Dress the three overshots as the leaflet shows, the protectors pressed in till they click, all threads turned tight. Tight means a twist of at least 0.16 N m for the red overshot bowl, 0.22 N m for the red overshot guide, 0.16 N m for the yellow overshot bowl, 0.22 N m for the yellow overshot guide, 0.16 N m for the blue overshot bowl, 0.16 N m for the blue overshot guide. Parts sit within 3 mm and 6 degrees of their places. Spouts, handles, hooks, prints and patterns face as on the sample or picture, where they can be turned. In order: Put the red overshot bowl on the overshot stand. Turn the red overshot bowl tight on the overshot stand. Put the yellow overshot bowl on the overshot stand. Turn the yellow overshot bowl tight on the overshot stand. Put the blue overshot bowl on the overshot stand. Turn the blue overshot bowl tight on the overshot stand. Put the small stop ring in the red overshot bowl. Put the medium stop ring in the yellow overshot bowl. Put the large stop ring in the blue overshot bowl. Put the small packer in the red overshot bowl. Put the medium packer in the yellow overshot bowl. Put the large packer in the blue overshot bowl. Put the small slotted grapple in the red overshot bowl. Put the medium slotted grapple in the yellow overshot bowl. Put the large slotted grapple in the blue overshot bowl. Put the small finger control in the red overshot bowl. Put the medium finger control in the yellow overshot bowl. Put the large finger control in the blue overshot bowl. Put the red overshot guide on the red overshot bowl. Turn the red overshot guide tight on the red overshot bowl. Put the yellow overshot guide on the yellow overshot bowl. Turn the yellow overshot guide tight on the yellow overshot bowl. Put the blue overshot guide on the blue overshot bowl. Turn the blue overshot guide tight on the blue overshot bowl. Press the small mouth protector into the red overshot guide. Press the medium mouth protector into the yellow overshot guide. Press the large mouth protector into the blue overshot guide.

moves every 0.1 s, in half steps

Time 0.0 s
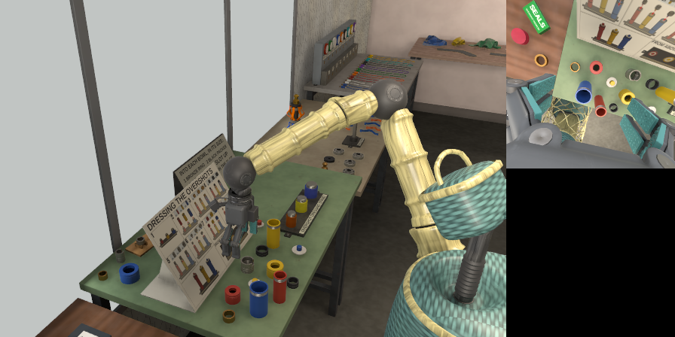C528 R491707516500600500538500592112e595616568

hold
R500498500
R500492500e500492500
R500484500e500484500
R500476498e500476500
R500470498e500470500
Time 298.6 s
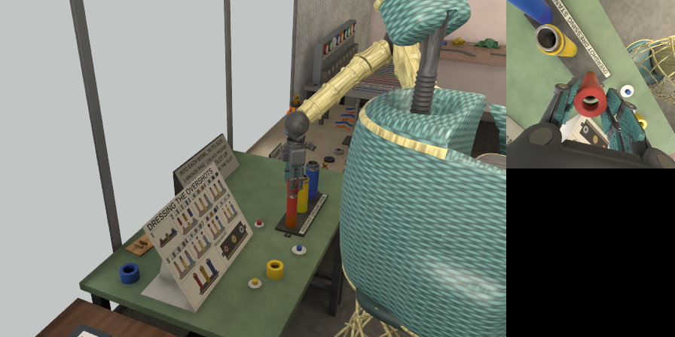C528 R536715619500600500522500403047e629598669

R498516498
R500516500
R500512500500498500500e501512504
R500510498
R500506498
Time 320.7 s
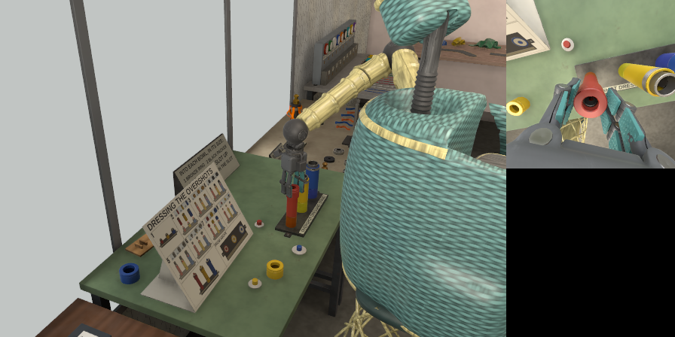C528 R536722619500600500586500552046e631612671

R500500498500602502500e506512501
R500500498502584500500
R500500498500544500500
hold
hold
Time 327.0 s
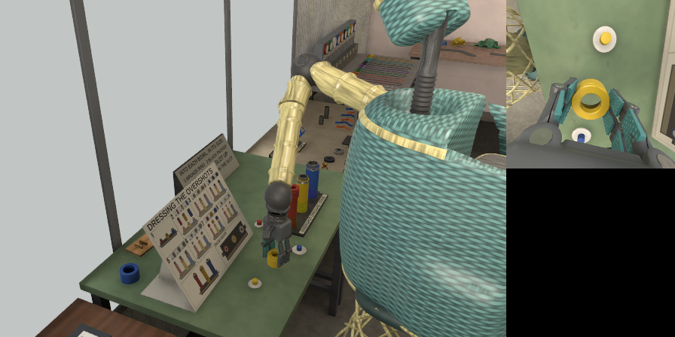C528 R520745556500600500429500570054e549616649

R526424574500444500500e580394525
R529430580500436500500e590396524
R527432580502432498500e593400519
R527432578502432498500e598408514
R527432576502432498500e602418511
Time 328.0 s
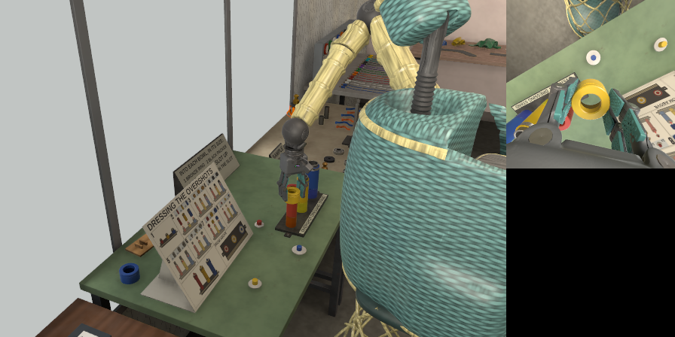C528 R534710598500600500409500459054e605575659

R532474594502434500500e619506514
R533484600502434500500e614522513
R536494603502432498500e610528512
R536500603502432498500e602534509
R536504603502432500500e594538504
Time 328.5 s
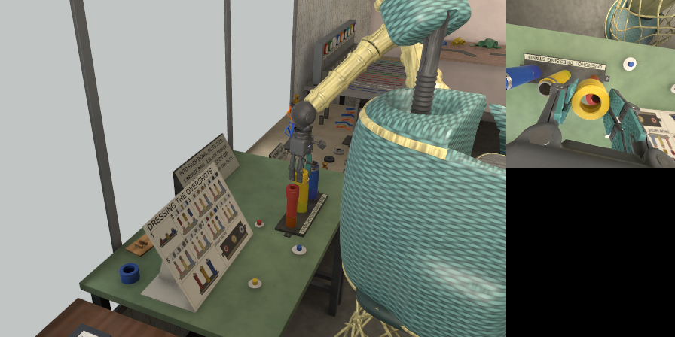C528 R543707624500600499450499413054e636581662

R535510599502438500500e584540502
R534514593502450500500e571540501
R526518570502468498500e543530502
R514522540502484498500
R503520516
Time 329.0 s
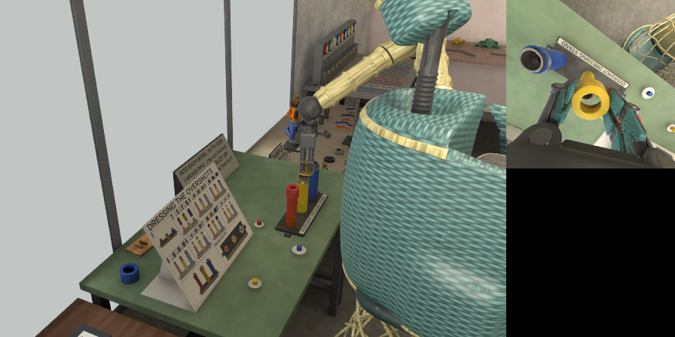C528 R550711645500600499487499401054e651590663

R498508502502498500500
hold
hold
hold
R492504501500496500500
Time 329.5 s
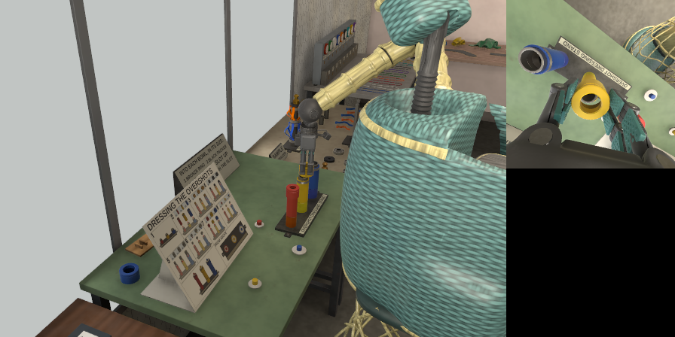C528 R551712645500600500487500401054e651590663

R484512503500492500500
R484516503500490500500
R490516502500488500500
R498516500
R502514498
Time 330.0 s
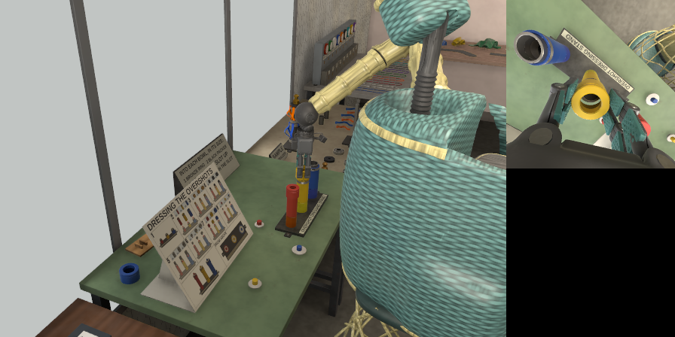C528 R548717646500600500496500400054e645591664

R500512498e497510505
R500510498
hold
hold
R500502498
hold
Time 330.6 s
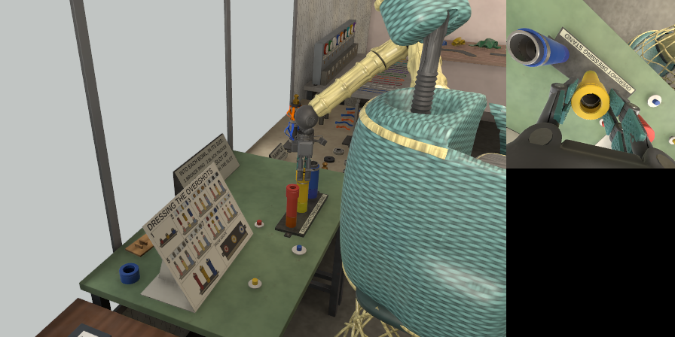C528 R548719646500600500496500400054e644592665

R500504498
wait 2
R500504498502542500500
R500504498502586500500e496500501
R500504500502604502500
R500504500502606502500e496500499
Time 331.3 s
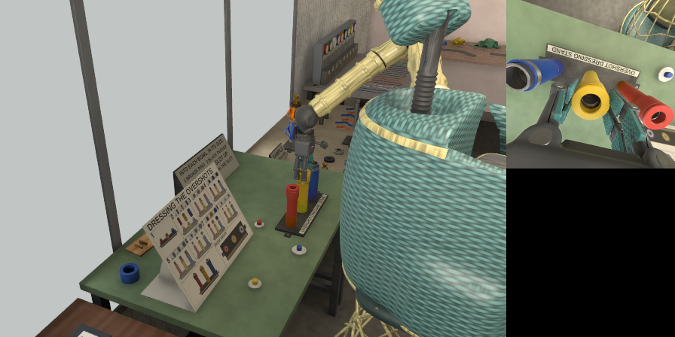C528 R548719646500600500448500414054e644592665

R500504500502606500500e496502501
R500504500500608500500
R500504500500608500500
R498504500500606500500e492498500
R498504500500606500500
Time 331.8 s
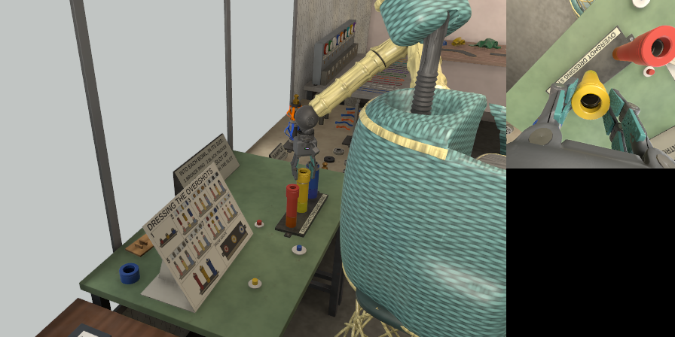C528 R548719646500600500400500495054e644591665

R500504500500608500500e496502501
R500504500500608500500
R500504500500606500500e496502501
R500504500500606500500e496504501
R498504500500608500500
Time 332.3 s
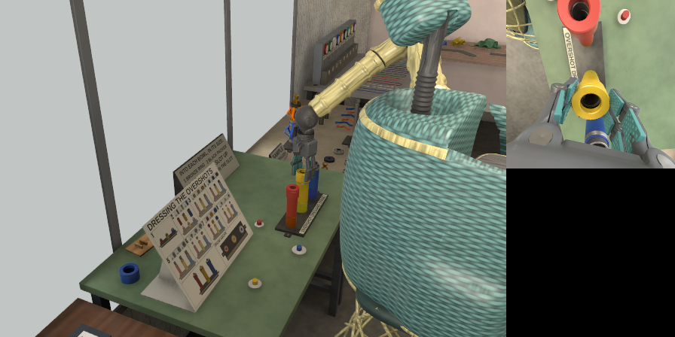C528 R548720646500600500441500580054e643591664

R498504500500608500500e496500501
R500504500500608500500
R500504500500606502500e498502500
R500504500500606500500e496502501
R500504500500606500500e496502501
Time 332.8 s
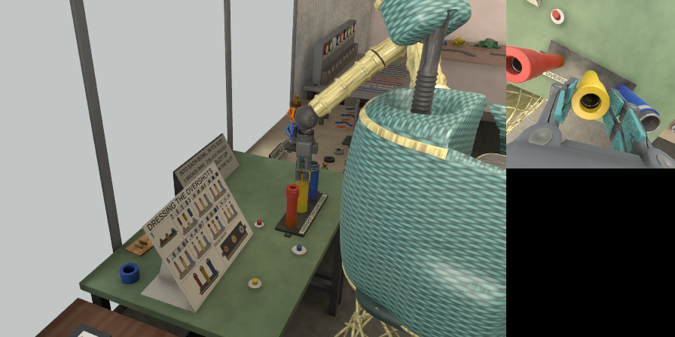C528 R548720646500600500534500594054e642590664

R498504498500608500500e496500501
R498504498500608500500
R500504500500606500500e494500499
R500504500502606500500e498502500
R500504500502608500500
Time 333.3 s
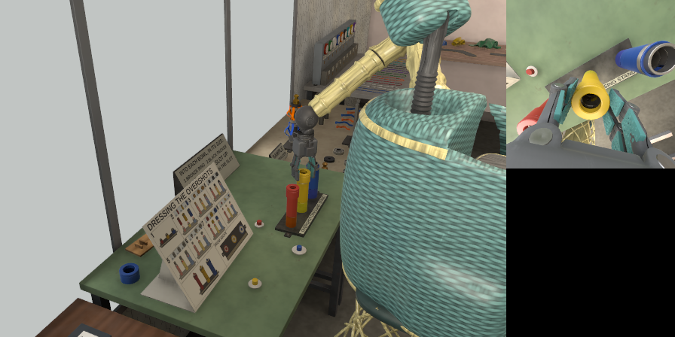C528 R548720646500600500597500524054e642589664

R500504500500608500500e492498500
R498504498500608500500e494500501
R498504498500606500500
R500504500500600500500e494498499
R500504500500564500500
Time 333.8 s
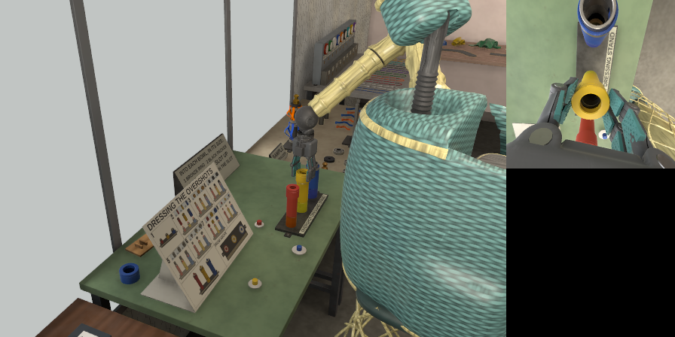C528 R548720646500600500575500433054e641588664

hold
hold
hold
R500498500
hold
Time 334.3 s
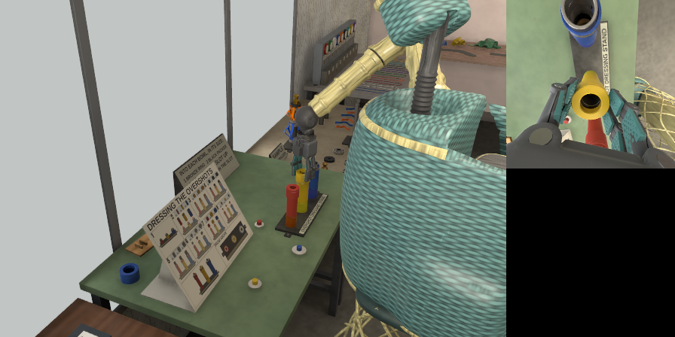C528 R548720646500600500568500426054e641588664

hold
hold
R500498498
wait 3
R500500498500500500510
R500500498500500500509
hold
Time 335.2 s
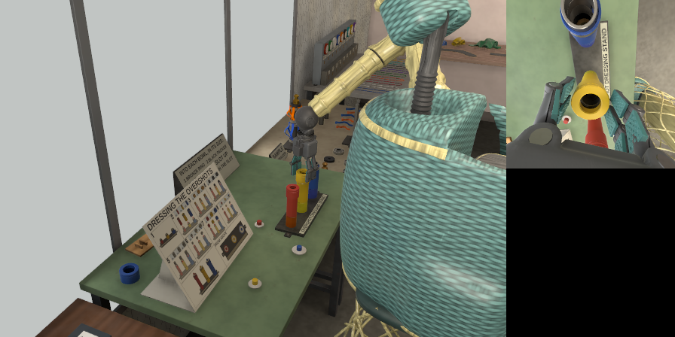C528 R548720646500600500568500426063e641588664

R500498500
R500500500500492500500
R500502500500456500500e502506502
R500504498500418500500
R500502498500402500500e500504502
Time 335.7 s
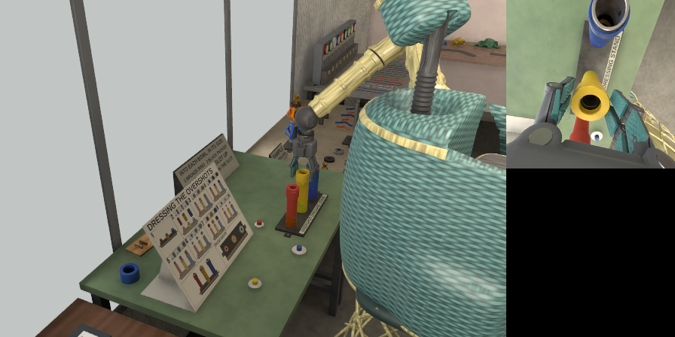C528 R548721646500600500591500459063e641588664

R500500498500398500500e502504502
R500500498500398500500e504504501
R500500500500398500500e502504500
R500498500500400500500e506506501
R500498498500400500500
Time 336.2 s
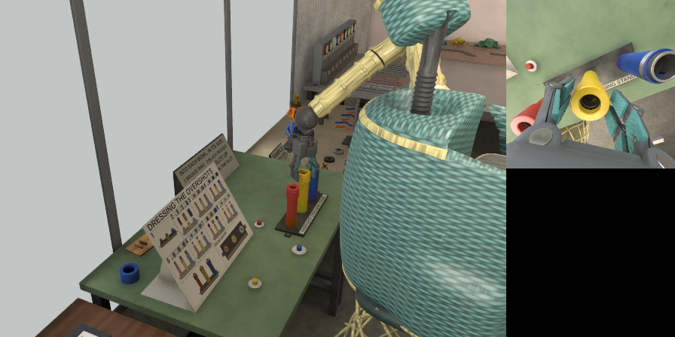C528 R548720646500600500587500550063e642590664

R500500498500400500500e498500500
R500500498500398500500e502504502
R500498498500398500500e504506501
R500498500500398500500e500504500
R500500500502400500500e500504500
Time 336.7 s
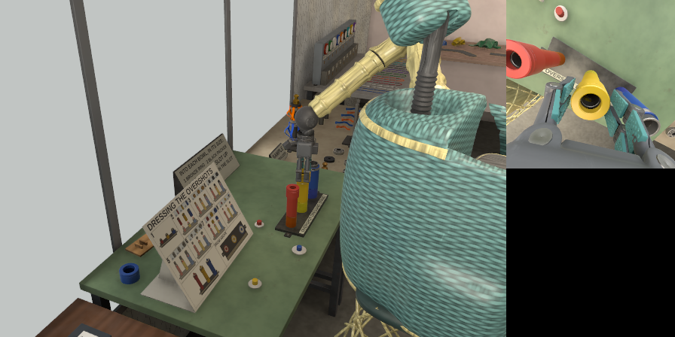C528 R548720646500600500510500600063e642590664

R498500498502400500500
R500500498500400500500e504504501
R500498498500400500500
R500500498500398500500e504504501
R498498500500398500500
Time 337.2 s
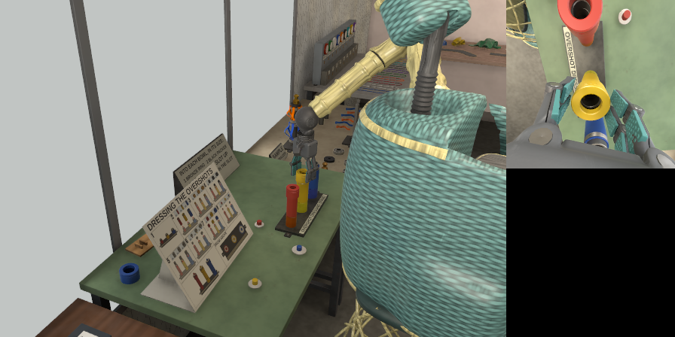C528 R548721646500600500425500566063e643591665

R500500500500400498500e502504502
R500498498500400500500
R500500498500398500500e504504501
R500498500500398500500
R500498498500398500500e500504500
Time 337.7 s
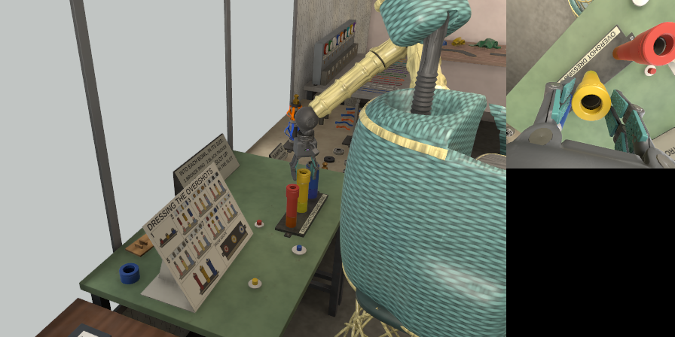C528 R548720646500600500402500478063e643591665

R498498498500400500500e502504502
R500500498500400500500
R500500500500400500500e502502500
R500498500500398500500e502506500
R500498498500398500500e500504500
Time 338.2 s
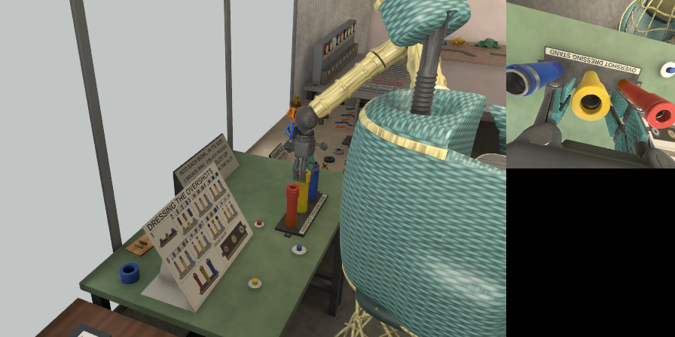C528 R548720646500600500460500408063e644592665

R500498498500400500500e500502500
R500500498500428500500
hold
R500500500500494500500
R500500500500500500482
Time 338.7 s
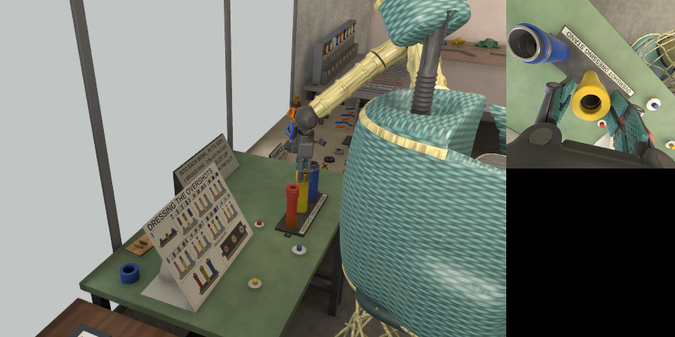C528 R548721646500600500501500400063e644592665

hold
hold
hold
R500500500502502500500
R500500500502530500500
R500500500500570500500e500500500
